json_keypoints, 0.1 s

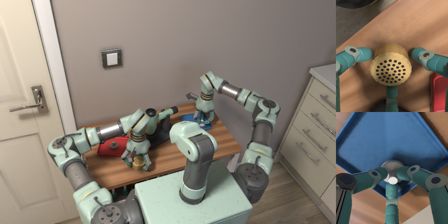R 560 -343 850, 0 0 -100, 16 -99 0, 15, tips 0 -16 146, 14 8 147, -13 7 147. L 413 31 847, 0 0 -100, 9 100 0, 62, tips 0 39 146, 34 -19 146, -34 -19 146. Base. Camera -346 254 1821, 69 -31 -66, -36 -93 6
{"right": {"points": [559.8, -343.2, 970.3, 557.3, -325.6, 850.3, 562.9, -360.1, 850.2], "thumb": [0.0, -15.7, 146.4], "index": [14.2, 8.0, 146.8], "middle": [-12.7, 7.2, 147.1]}, "left": {"points": [412.8, 31.3, 967.0, 416.5, 72.1, 847.0, 408.9, -9.2, 846.9], "thumb": [0.0, 38.8, 146.5], "index": [33.6, -19.4, 146.5], "middle": [-33.8, -19.5, 146.4]}, "base": [0.0, 0.0, 0.000]}

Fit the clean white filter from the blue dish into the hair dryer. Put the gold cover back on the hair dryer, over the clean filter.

{"right": {"points": [560.5, -343.2, 969.7, 559.1, -332.8, 849.8, 562.1, -352.6, 849.7], "thumb": [0.0, -10.7, 146.4], "index": [9.2, 5.0, 145.8], "middle": [-7.7, 4.2, 146.1]}, "left": {"points": [412.4, 31.6, 962.0, 415.8, 68.1, 842.0, 408.9, -4.7, 842.0], "thumb": [0.0, 33.8, 146.5], "index": [29.5, -17.4, 146.5], "middle": [-29.8, -17.5, 146.4]}}
